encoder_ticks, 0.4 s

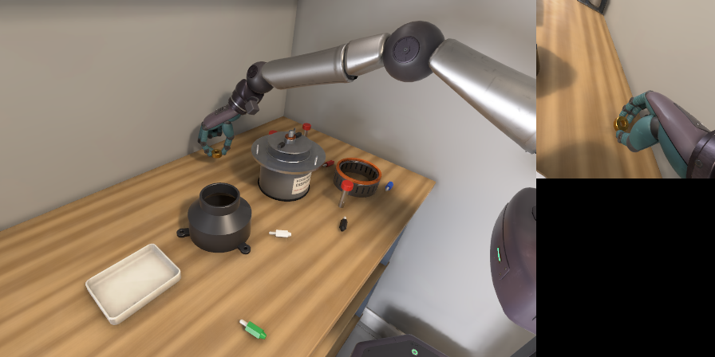R joints 10 77 12 35 22 45 -62, 803 16 51, 0 -1 -100, 76 65 0, 21, tips 15 29 124, 24 67 125, 6 64 124, -10 40 59, -21 40 53. Torso joints 709. Base. Camera 307 546 483, 42 -70 -58, -82 -56 8
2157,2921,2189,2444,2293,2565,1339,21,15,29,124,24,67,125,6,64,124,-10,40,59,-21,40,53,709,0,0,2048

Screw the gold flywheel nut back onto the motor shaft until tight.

2221,2848,2254,2442,2283,2886,1015,6,16,45,119,22,57,123,6,58,122,-10,42,56,-21,40,52,709,0,0,2048
